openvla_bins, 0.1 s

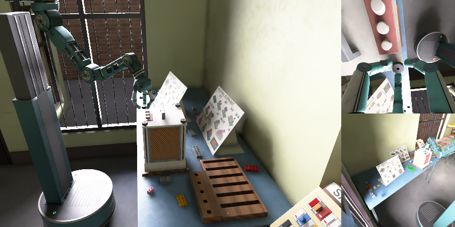R -141 -43 1228, 0 90 44, -86 -22 46, 33, tips 0 -25 152, 22 13 152, -22 13 153. Base. Camera 1565, -1 -90 -44

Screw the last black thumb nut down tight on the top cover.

128 128 128 128 128 128 56 128 128 128 128 128 128 129 127 128 128 128 128
